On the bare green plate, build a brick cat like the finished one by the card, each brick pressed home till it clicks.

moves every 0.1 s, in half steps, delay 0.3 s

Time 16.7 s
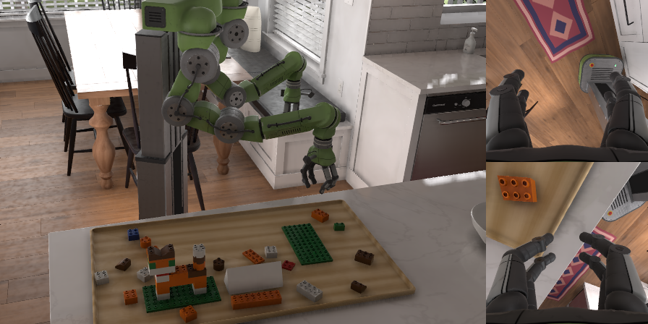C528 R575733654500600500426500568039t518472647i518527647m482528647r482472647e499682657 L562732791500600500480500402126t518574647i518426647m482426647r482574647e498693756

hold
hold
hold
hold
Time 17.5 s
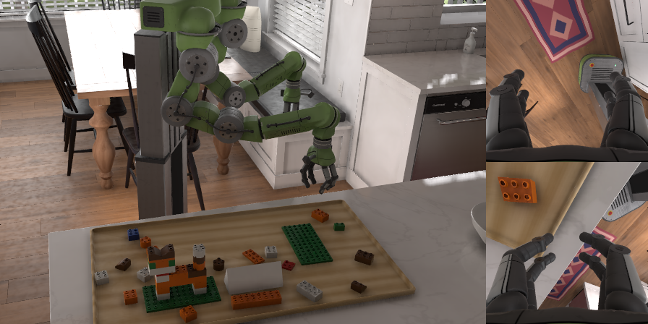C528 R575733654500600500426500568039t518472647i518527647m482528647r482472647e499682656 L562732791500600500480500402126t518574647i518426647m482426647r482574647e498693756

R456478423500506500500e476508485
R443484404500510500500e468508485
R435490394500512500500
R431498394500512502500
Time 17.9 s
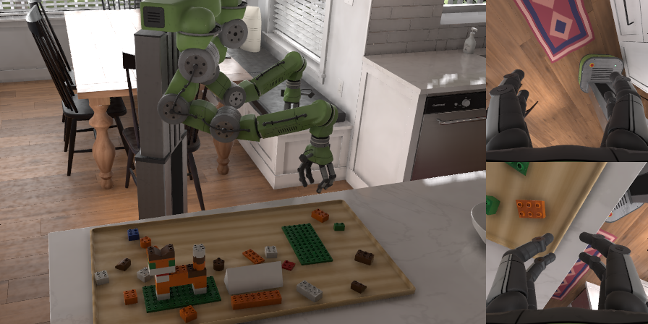C528 R571728645501600500428500570039t518472647i518527647m482528647r482472647e496681655 L563732791500600500480500402126t518574647i518426647m482426647r482574647e498693756

R427504396498512502500
R425508400498510502500
R423508402498510502500
R419508407498512502500
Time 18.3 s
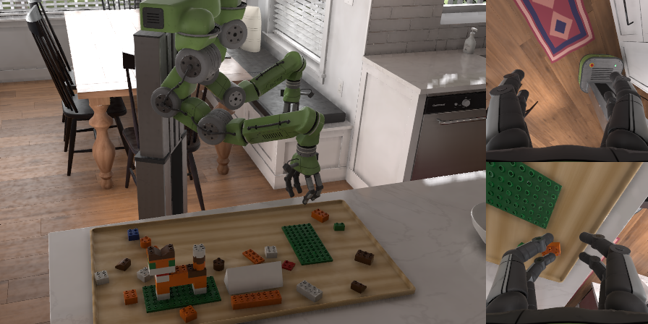C528 R557727623501600501435500576039t518472647i518527647m482528647r482472647e489682652 L562732791500600500480500402126t518574647i518426647m482426647r482574647e498693756

R415506409498512500500
R413502411498512500500
R411494417498512502500
R407488421498512502500
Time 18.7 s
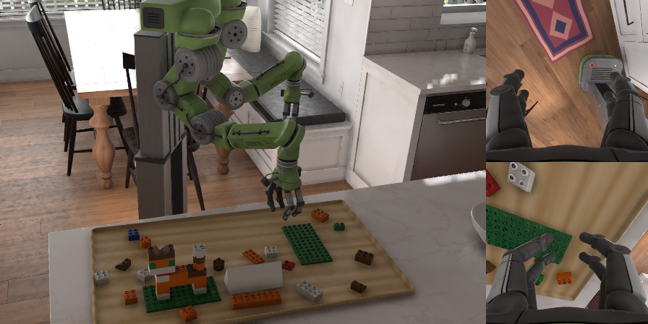C528 R541729603500600501441500581039t518472647i518527647m482528647r482472647e483681651 L562732791500600500480500402126t518574647i518426647m482426647r482574647e498693756

R406480425498512502500
R498500502500500500500
R498498500500500500500
R496500500
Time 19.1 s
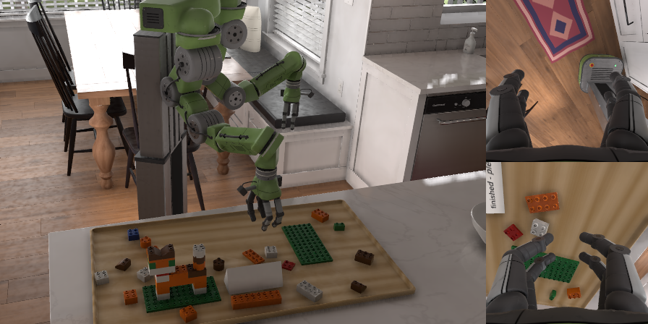C528 R528728589501600501446500584039t518472647i518527647m482528647r482472647e481680649 L562732791500600500480500402126t518574647i518426647m482426647r482574647e498693756

hold
R496500500
R496500500
R498500500
hold
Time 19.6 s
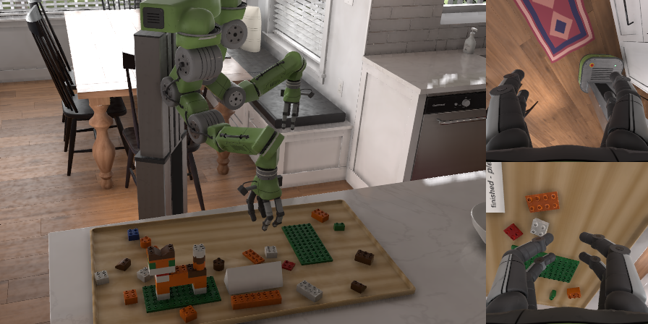C528 R528728589501600500446500584039t518472647i518527647m482528647r482472647e481680649 L562732791500600500480500402126t518574647i518426647m482426647r482574647e498693756

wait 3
R500498500
R504498492
R511498484
R519500475
R521498469
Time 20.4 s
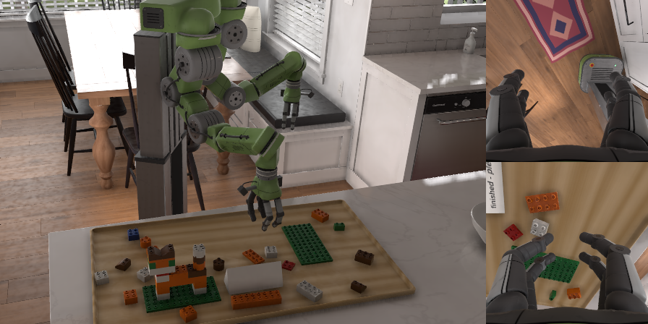C528 R528728589501600500446500584039t518472647i518527647m482528647r482472647e481680649 L562732791500600500480500402126t518574647i518426647m482426647r482574647e498693756

R517492467
R505488470
R481482471498504498500
R453476469498506500500
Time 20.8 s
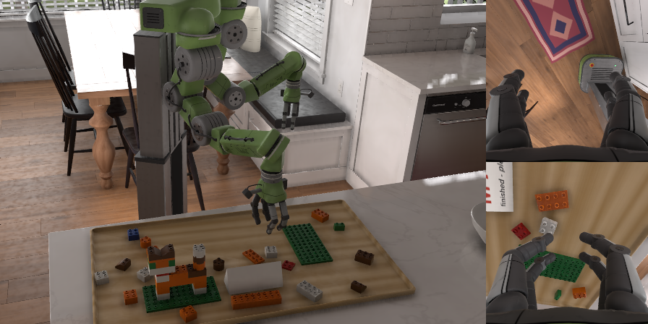C528 R532728584501600501446500584039t518472647i518527647m482528647r482472647e485680644 L562732791500600500480500402126t518574647i518426647m482426647r482574647e498693756

R425474464500508500500
R409472457500510500500
R398472451500512500500
R390472449500512502500
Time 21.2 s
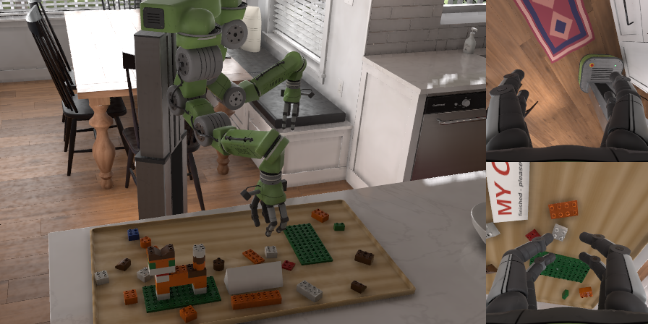C528 R528724577501600500448500586039t518472647i518527647m482528647r482472647e486678640 L563732791500600500480500402126t518574647i518426647m482426647r482574647e498693756

R388472452500512502500
R387474456500512502500
R385478460498512502500
R385480464498512502500
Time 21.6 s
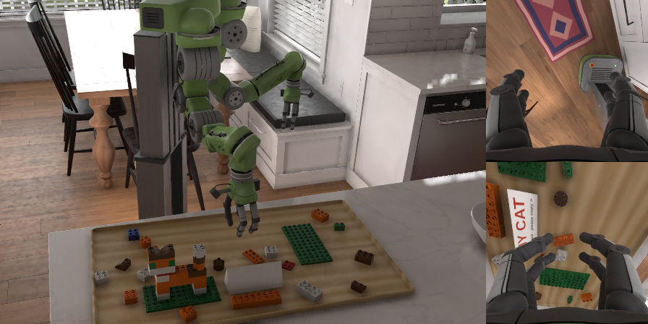C528 R507718567501600501455500589039t518472647i518527647m482528647r482472647e482675637 L562732791500600500480500402126t518574647i518426647m482426647r482574647e498693756

R385484466500512502500
R383490468500512502500
R383500472498512502500
R383508476498512502500
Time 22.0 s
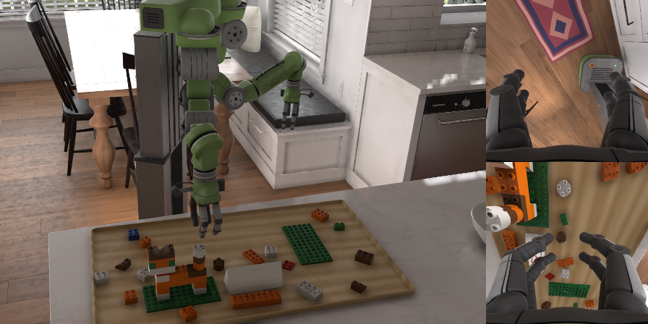C528 R483714558501600500464500593039t518472647i518527647m482528647r482472647e477673632 L562732791500600500480500402126t518574647i518426647m482426647r482574647e498693756

R381516480500512502500
R383526482500512502500
R383538486498512502500
R388550488498512502500
